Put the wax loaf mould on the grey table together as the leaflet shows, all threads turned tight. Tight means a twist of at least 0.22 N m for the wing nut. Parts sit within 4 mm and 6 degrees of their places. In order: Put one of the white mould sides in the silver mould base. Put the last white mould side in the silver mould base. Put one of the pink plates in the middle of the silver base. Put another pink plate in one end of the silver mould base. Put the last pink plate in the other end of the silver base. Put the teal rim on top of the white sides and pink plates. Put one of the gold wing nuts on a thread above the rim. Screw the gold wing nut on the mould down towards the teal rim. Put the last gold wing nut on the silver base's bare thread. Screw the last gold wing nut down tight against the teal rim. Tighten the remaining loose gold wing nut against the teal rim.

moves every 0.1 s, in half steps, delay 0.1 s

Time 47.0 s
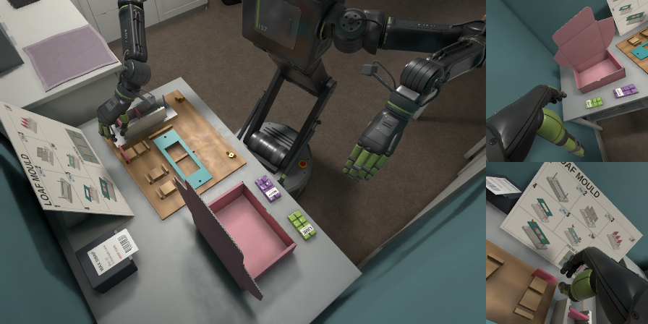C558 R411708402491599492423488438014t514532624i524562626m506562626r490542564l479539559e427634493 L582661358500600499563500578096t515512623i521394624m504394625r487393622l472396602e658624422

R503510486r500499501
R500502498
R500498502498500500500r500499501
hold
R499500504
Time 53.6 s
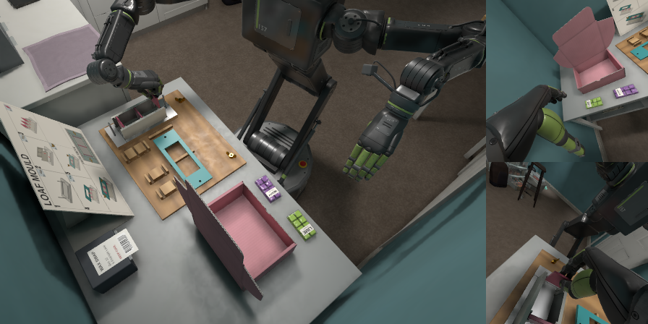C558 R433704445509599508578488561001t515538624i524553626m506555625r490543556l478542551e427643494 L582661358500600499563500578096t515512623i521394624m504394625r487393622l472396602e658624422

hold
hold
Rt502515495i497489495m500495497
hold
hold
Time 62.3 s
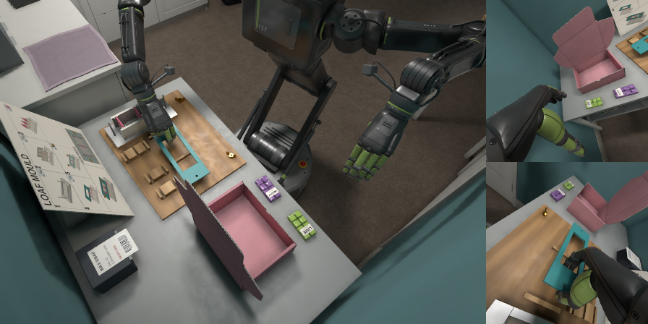C558 R446714414491599512558515420045t514516624i524576626m506576626r490543556l478542551e426636497 L582661358500600500563500578096t515512623i521394624m504394625r487393622l472396602e658624422

R488440551494560499500e495434565
R488448557494568499500e499440574
R488466559495572497500e496480577
R488486559497572497500e493512572
R484494558496572499500
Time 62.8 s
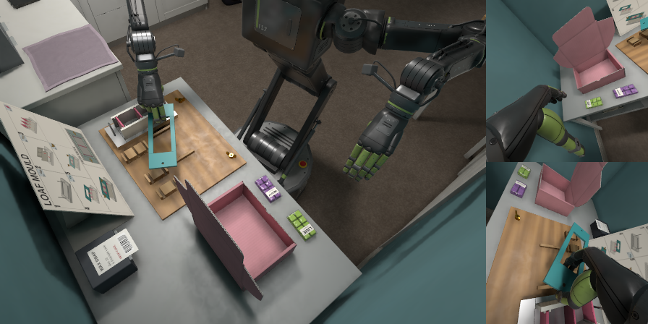C558 R442701429500599510501510401045t515516624i524576626m506576626r490543556l478542551e423625520 L583661358500600499563500578096t515512623i521394624m504394625r487393622l472396602e658624422

R484496558494572501500
R484496558493574502500
R486496558495572503500
R488498551495564503500
R490500543497554503500e501502506
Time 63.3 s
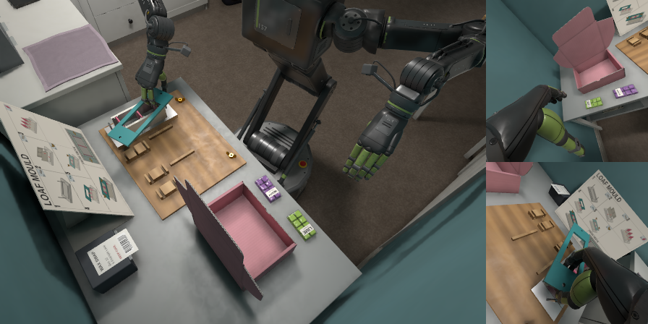C558 R439700442503600505445506417045t515516624i524576626m506576626r490543556l478542551e423628530 L582661358500600499563500578096t515512623i521394624m504394625r487393622l472396602e658624422

R493508529500538502500
R496516517500522500500
R498520508500510500500
R499518504
R500510502
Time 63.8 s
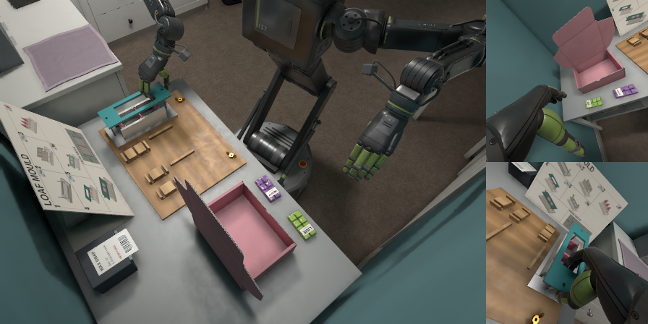C558 R437703449503600503422504438045t515516624i524576626m506576626r490543556l478542551e423630530 L582661358500600499563500578096t515512623i521394624m504394625r487393622l472396602e658624422

hold
hold
hold
R500502500500498502500
R500506500499498504500
R500508500
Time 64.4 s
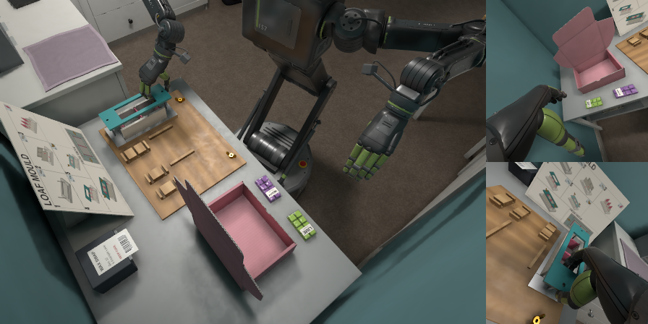C558 R437706449502600503422503437045t515516624i524576626m506576626r490543556l478542551e423631529 L582661358500600499563500578096t515512623i521394624m504394625r487393622l472396602e658624422

R500506500
R500506502500500502500
R500506502
R500506502
R500504502
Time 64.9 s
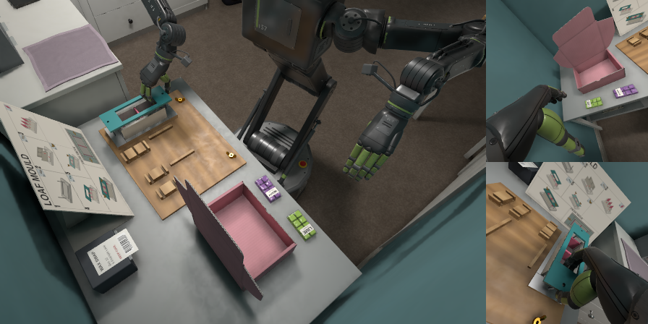C558 R437708449501600503422503437045t515516624i524576626m506576626r490543556l478542551e423632528 L582661358500600499563500578096t515512623i521394624m504394625r487393622l472396602e658624422

R500504502
R500504502
R500506502
R500506502
R500506502
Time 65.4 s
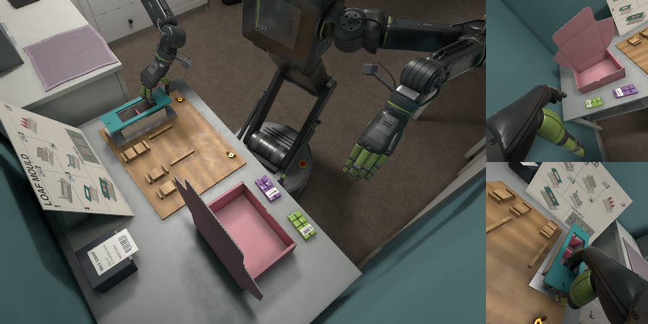C558 R437710449501600503422503437045t515516624i524576626m506576626r490543556l478542551e422633528 L582661358500600499563500578096t515512623i521394624m504394625r487393622l472396602e658624422

R500506502
R500506500
R500506500
R500506502
R500504502
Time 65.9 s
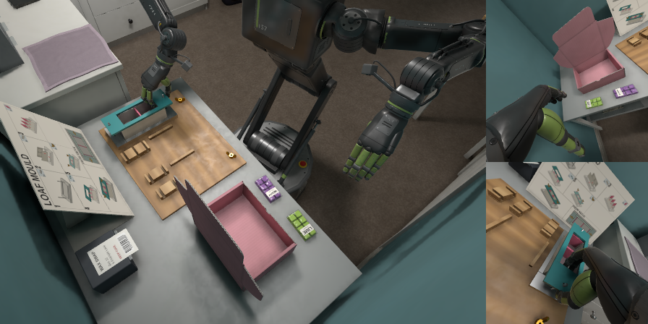C558 R437712449501600503422503437045t515516624i524576626m506576626r490543556l478542551e422634527 L582661358500600499563500578096t515512623i521394624m504394625r487393622l472396602e658624422

hold
hold
R501500502t502524495i499487497m500487495
Rt501509499i499495499m500495499
Rt500499500i500501500m500501500
R500498502t500497500i500503500m500503500
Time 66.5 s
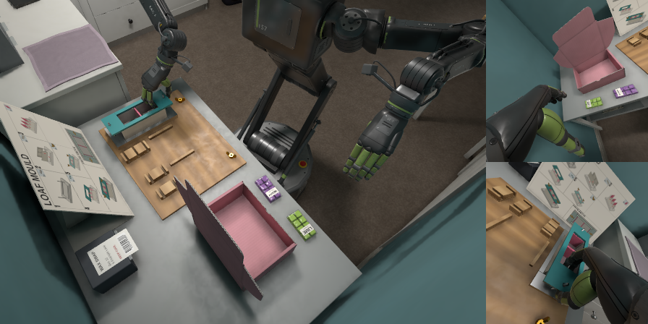C558 R437713449501600503422503437047t515515624i524577626m506577626r490543556l478542551e422634527 L582661358500600499563500578096t515512623i521394624m504394625r487393622l472396602e658624422

Rt500496500i500505500m500505500
Rt500494500i500507500m500507500r500499502l500500502
Rt500496500i500505500m500504500r500498506l501498505
Rt500499500i500502500r500499504l501497505
Rr501497504l501498504
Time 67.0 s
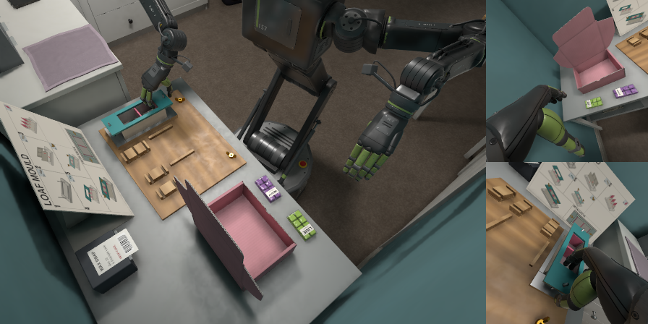C558 R437713449501600503422502437060t514509624i524584626m506584626r490542560l478540555e422635527 L582661358500600499563500578096t515512623i521394624m504394625r487393622l472396602e658624422

R500492502i500499500r500498504l500500503
R500480502l500500502e501484504
R500460502t501501500r500500502l500500502
R502446500t501505500i500496499m500495499r500501502
R507448498500498500500t500512500i500489499m500488499
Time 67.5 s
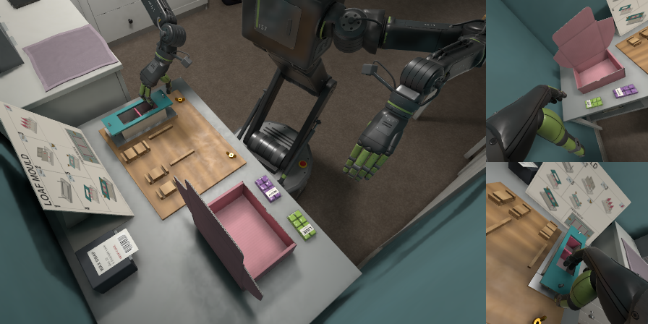C558 R437705449501600502422502437056t515511624i524582625m506582625r490540565l478539559e423631529 L582661358500600499563500578096t515512623i521394624m504394625r487393622l472396602e658624422

R514458491500496500500t500512500i500488500m500488500l501500501
R530474478500494500500t500511500i500489500m500489500
R548488464500490500500t500502500i500499500m500499500e500482442
R566496450500486500500t501510498i499495499m500495498r500500498l500500498e501482420
R581498439500484500500t500500499i500499500m500499500r500500501l500499500e505486402
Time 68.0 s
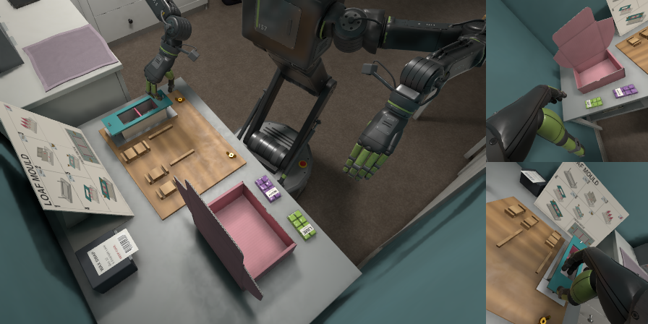C558 R445699443501600502426502433032t515523624i524570625m506570625r490540566l479539560e423627523 L582661359500600499563501578096t515512623i521394624m504394625r487393622l472396602e658624422

R588500435498484500500t501509498i499494499m500494499r500500499l500500499e513492394
R588500435498482500500t499499501i500499501m500500501r500500501l500500501e524492393
R587500437498482500500t500506500i500498500m500498500r500500499l500500499e529496398
R590502435498482500500t499497502i501501501m500502501r500500501l500500501e535502399
R587514437498482500500t500497501e542512401
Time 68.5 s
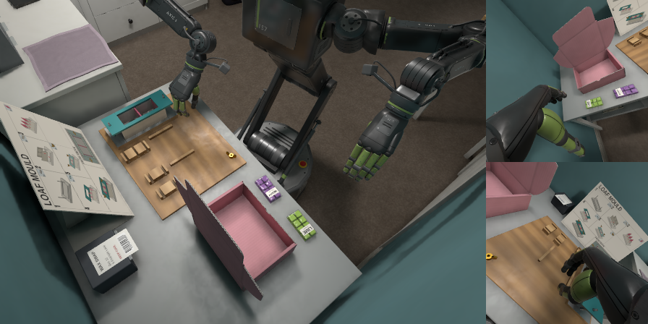C558 R469700425500600502438502422020t515530624i523566625m506566625r490540565l478539559e428625495 L583661358500600499563500578096t515512623i521394624m504394625r487393622l472396602e658624422

R588528435498482500500i500501500e551522401
R588546435498482500500e554538406
R585560436498482500500e556550415
R575562444498484500500e554550429
R565556454496488499500e553544441
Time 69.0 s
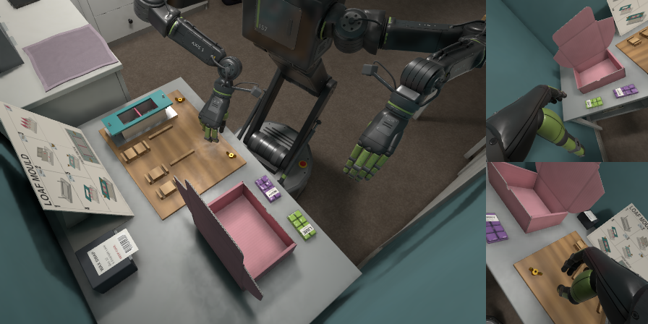C558 R495713406500600502453501412026t515526625i524567625m506568625r490540566l478539560e445635465 L583661358500600499563500578096t515512623i521394624m504394625r487393622l472396602e658624422

R545540468496492499500e543534459
R527526482498494500500e524526477
R512512495e510514492
hold
hold
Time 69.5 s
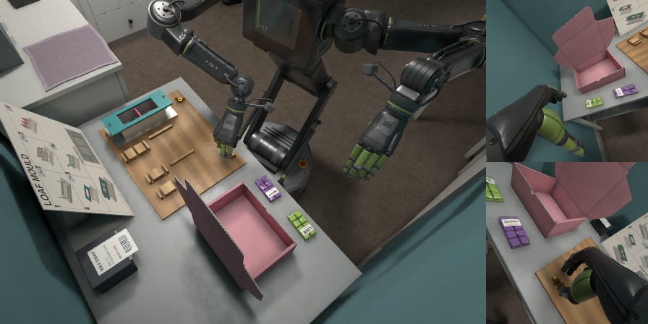C558 R502720401501600500457501410026t515526625i524567625m506568625r490540566l478539560e451640460 L583661358500600499563500578096t515512623i521394624m504394625r487393622l472396602e658624422

hold
R500506502500492500500
R500516502500484500500
R500524502498484500500
R498528501498486500500e494530507
R500526502e494534507
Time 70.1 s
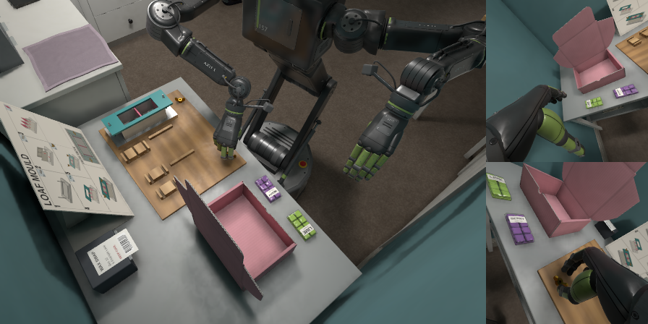C558 R502724401501600500466500406026t515526625i524567625m506568625r490540566l478539560e449644461 L583661358500600499563500578096t515512623i521394624m504394625r487393622l472396602e658624422

R500520502t500506500i500496500m500495500e499532504
R499510504e500518502
Rt500506500i500495500m500495500e500508502
Rt500505500i500495500m500495500
R500498502t500505500i500495500m500495500
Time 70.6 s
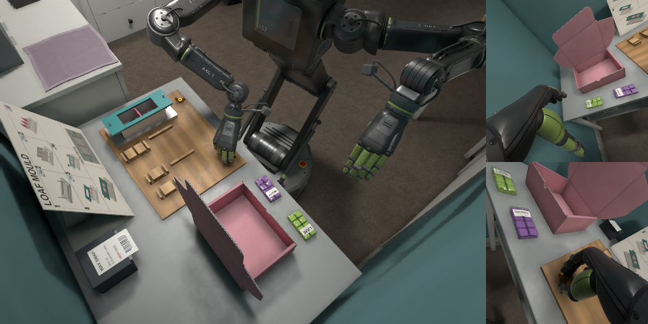C558 R502727401501600500468500405014t515533625i524562625m506562625r490540566l478539560e449648462 L583661358500600499563500578096t515512623i521394624m504394625r487393622l472396602e658624422

Rt500505500i500495500m500495500
Rt500500499i500495500m500500499
Rt500507498i499498499m500497498l501500499
Rt501515495i499495498m500494497r500500497l501500498
Rt502518494i499495497m500492497l501500497
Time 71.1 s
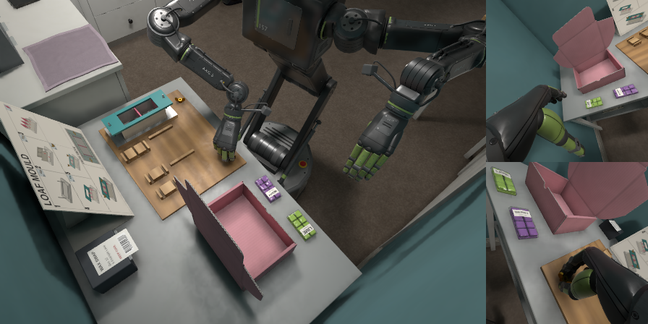C558 R502728401501600500468500405009t515534625i524558626m506559625r490540566l478539560e449648462 L583661358500600499563500578096t515512623i521394624m504394625r487393622l472396602e658624422

Ri499494497r500500497
Rt501515495i498493498m499492497r500500497l501500497
R500496502t501515495i498492498r500500497
R500488502m499491496r500500497l500500498
R499476504t501516494r500500497l500500498
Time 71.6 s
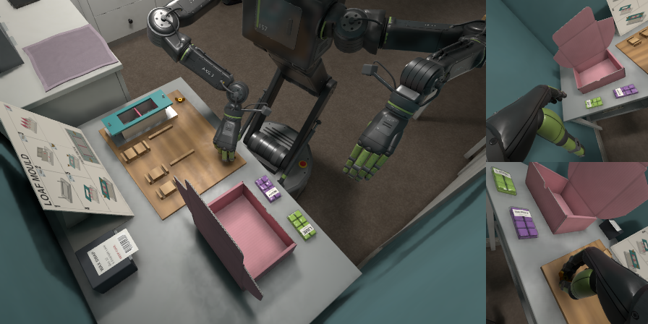C558 R502727401501600500468500405007t515536624i524558626m506559625r490540561l479539555e448648462 L583661358500600499563500578096t515512623i521394624m504394625r487393622l472396602e658624422

R490454506i499492497l500500498
R476434507500504500500t502517494r500501498l500501498e483452512
R452420511500508500500r500501498e473440526
R429414514500510500500t502518493m500491496l500501499
R405426518500514500500i498491496r500501499l500501499
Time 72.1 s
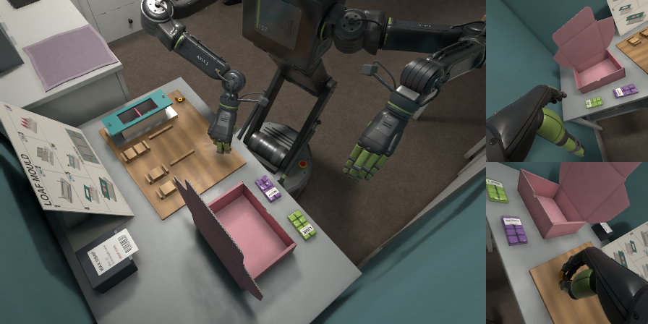C558 R497715402501600500465500406007t515536624i524558625m506559625r490541558l479540552e444639466 L583661358500600500563500578096t515512623i521394624m504394625r487393622l472396602e658624422

R392450521500516500500
R388470522500518500500t502519493m499490496r499501499l500501499e459476568
R388484522500518500500r499501499e466482566
R386494522502518500500t502520493r499501499
R388498522500518500500t502520492r500501499
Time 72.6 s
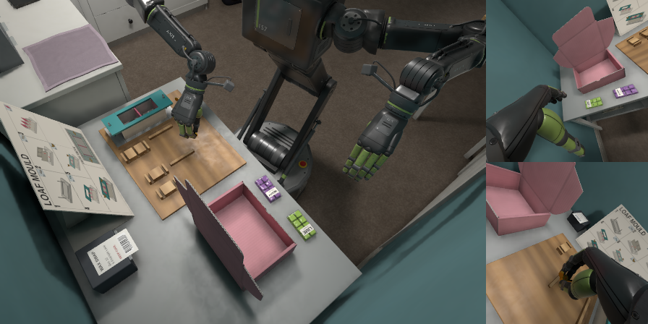C558 R465702407501600500450500413007t516536624i524558625m506559625r490542556l478542551e430630488 L582661358500600500563500578096t515512623i521394624m504394625r487393622l472396602e658624422

R386498522500518502500i498490497m500490495
R386500522500518502500t502521492m500489495r500501500e481500553
R386498522500518500500e487496546
R386498522500518500500e487502544
R385498524500518500500e491502537
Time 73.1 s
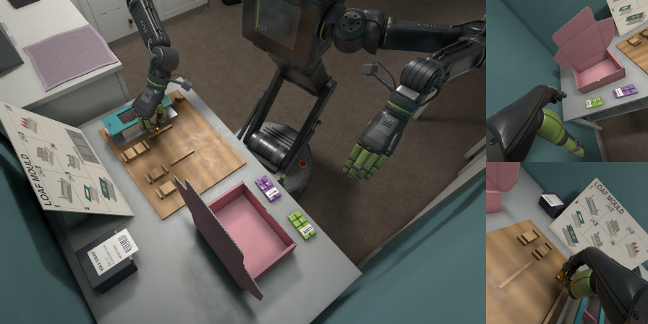C558 R438703411500600500438500422006t516537624i524558625m507559625r490543556l478542551e425631500 L582661358500600499563500578096t515512623i521394624m504394625r487393622l472396602e658624422

R390498523500518500500
R392498523500518502500
R398496521500516502500
R418498517500512502500
R439498512498510500500
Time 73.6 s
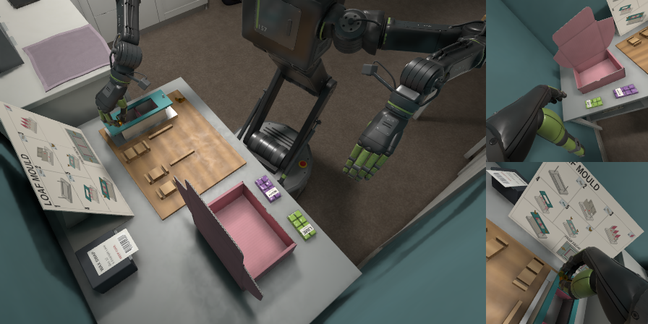C558 R408703416500600500426500433006t516537624i524558625m507559625r490543556l478542551e424633507 L582661358500600499563500578096t515512623i521394624m504394625r487393622l472396602e658624422

R465500508
R486502505
R497500503500500502500
R500498502
hold
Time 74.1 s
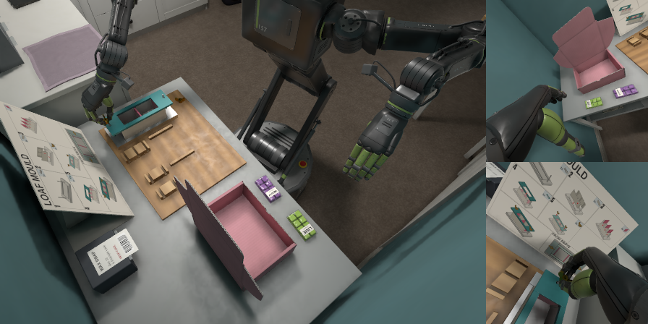C558 R399703417500600499423500436006t516537624i524558625m507559625r490543556l478542551e423634508 L582661358500600499563500578096t515512623i521394624m504394625r487393622l472396602e658624422

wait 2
R501498502
R501500504t502520492i497489495e500494498
R503504505500502500500
R503504505
R502506507
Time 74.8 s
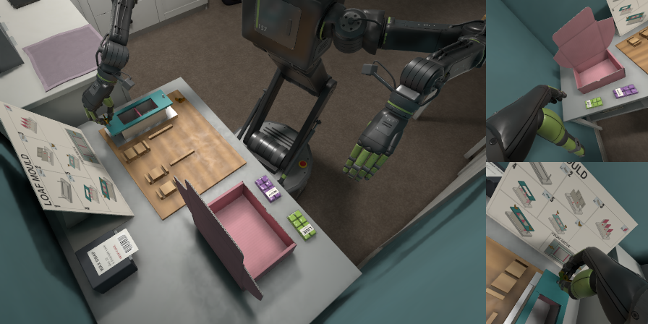C558 R399704418500600499423500437007t516537624i524558625m507559625r490543556l478542551e423633508 L582661358500600499563500578096t515512623i521394624m504394625r487393622l472396602e658624422

R501504504500500498500
R501504502
R500502502
R500502502
R500502502
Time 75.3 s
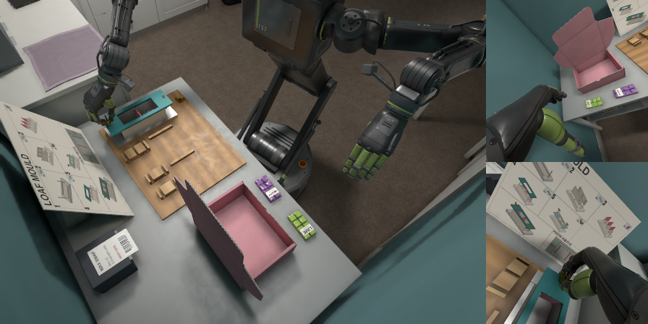C558 R399705418501600500423501437007t516537624i524558625m507559625r490543556l478542551e423634508 L582661358500600499563500578096t515512623i521394624m504394625r487393622l472396602e658624422

R501504502
R501504502
R500504502
R500504502
R500504502
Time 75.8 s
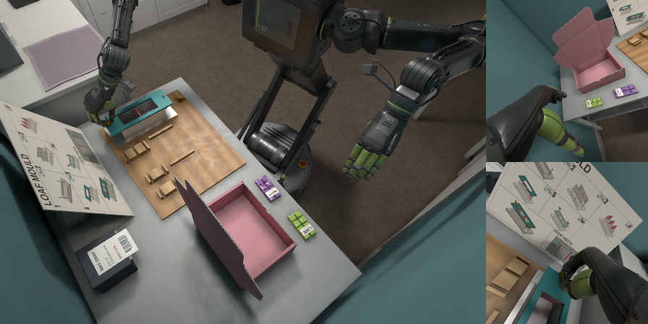C558 R399707418501600500423501437007t516536624i524558625m507559625r490543556l478542551e423635508 L582661358500600499563500578096t515512623i521394624m504394625r487393622l472396602e658624422

R501504502
R501502502
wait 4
R502500500
hold
hold
Rt502516494i499493497m499492496
Rt501505499i500498500m500497499
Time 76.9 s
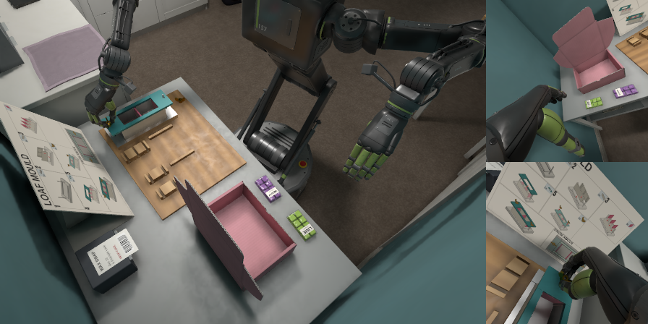C558 R399708418501600500423500437007t515536624i524558625m506558625r490543556l478542551e423635508 L582661358500600499563500578096t515512623i521394624m504394625r487393622l472396602e658624422

Rt500499500i500501500m500501500
Rt500497500i500503500m500503500
Rt500495500i500505500m500505500
Rt500483500i501517500m500516500r500498504l500498504
Rt500486500i500513501m500516500r500499503l500499503
Ri500508500m500509500r500498506l501498505
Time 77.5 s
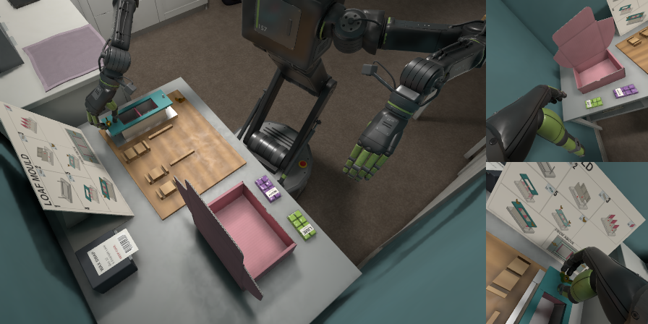C558 R400708418501600500423501437037t515521625i524573625m507574625r490542559l478540554e423635507 L582661358500600500563500578096t515512623i521394624m504394625r487393622l472396602e658624422

R499496504t500498500m500501500r500500504l501500503
Rr500500504l500500503
R498496501r500500502l500500502
R489490493r500500502
R483484484500500502500r500500502l501500501
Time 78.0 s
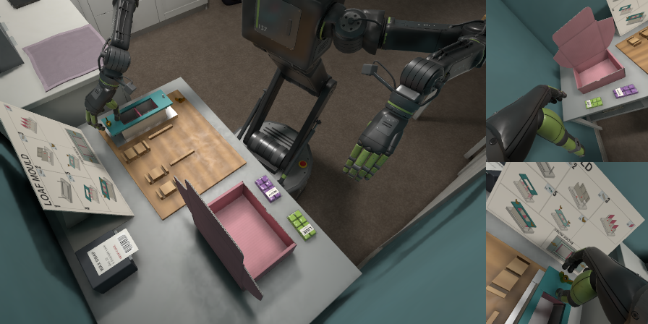C558 R399707417501600500423501437040t515519625i524574625m507575625r490541564l478540558e423635507 L582661358500600499563500578096t515512623i521394624m504394625r487393622l472396602e658624422

R492486482l501500501
R504494483r500499501
R504498483r500499501l500499501
R500498484
R494498482
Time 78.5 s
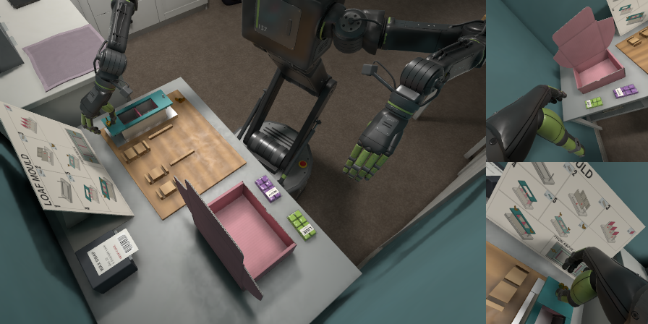C558 R398706412500600500423500437040t515519625i524574625m507575625r490540566l479539559e424635503 L582661358500600499563500578096t515512623i521394624m504394625r487393622l472396602e658624422

R489498485
R484498488
R481498491
R478498497t500504499
R479500503t500505499e501498494
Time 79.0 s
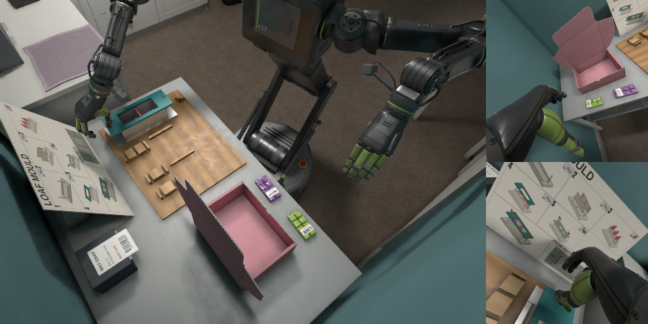C558 R394706408500600500423500437043t515516625i524574625m507575625r490540566l478539560e425637498 L583661358500600499563500578096t515512623i521394624m504394625r487393622l472396602e658624422

R477498509
R480498514t499505499
R483498521t498505499
R489498522
R492498525
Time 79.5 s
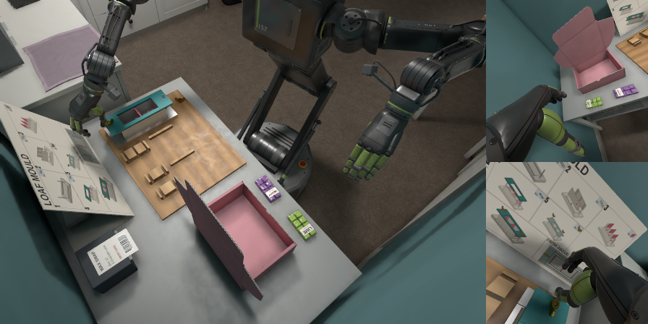C558 R390706411500600500423500437038t518521624i524574625m507575625r490540566l478539560e425636500 L583661358500600500563500578096t515512623i521394624m504394625r487393622l472396602e658624422

R498498526t496501500
R504500526t495499500
R510500525t495496501
R516500520t495495501
R521502515t497493501
